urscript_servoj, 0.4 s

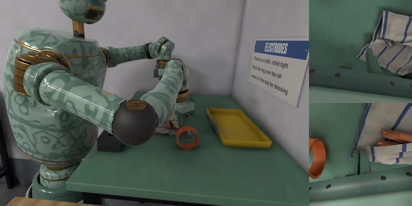R joints 90 30 -74 110 111 -116 -90, 515 -86 878, 19 10 -98, -41 91 1, 2. L joints 112 46 -86 123 139 -117 -60, 433 170 943, 1 0 -100, 4 -100 0, 26. Torso joints 209. Base. Camera 446 -752 1184, -5 95 -30, 100 6 3
servoj([1.5674, 0.5279, -1.2831, 1.9268, 1.9304, -2.0296, -1.5645]) # right
rq_move(250) # right
servoj([1.9591, 0.7964, -1.4977, 2.1542, 2.4199, -2.0385, -1.0475]) # left
rq_move(194) # left
set_torso([0.209])
set_base([0.000, 0.000, 0.0000])

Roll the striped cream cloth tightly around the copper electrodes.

servoj([1.5764, 0.5300, -1.2836, 1.9300, 1.9415, -2.0327, -1.5599]) # right
rq_move(245) # right
set_base([0.000, 0.000, 0.0002])
